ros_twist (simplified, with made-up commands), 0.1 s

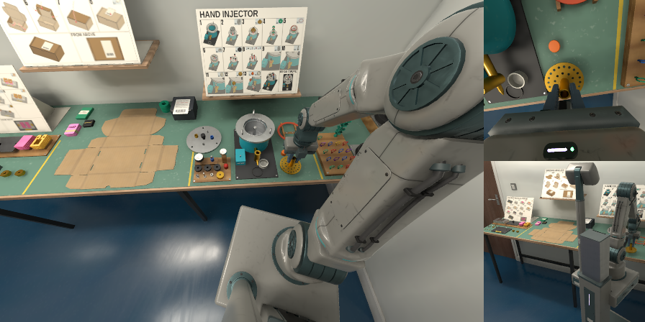R 397 56 67, 0 0 -100, 23 -97 0, 21. Base. Camera -9 168 635, 51 14 -85, 26 -97 0

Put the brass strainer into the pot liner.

twist: {linear: {x: 0.004, y: 0.011, z: 0.273}, angular: {x: 0.00, y: 0.00, z: 0.00}}
gripper: {position: 0.011}
cmd_vel: {linear: {x: 0.000, y: 0.000}, angular: {z: 0.00}}
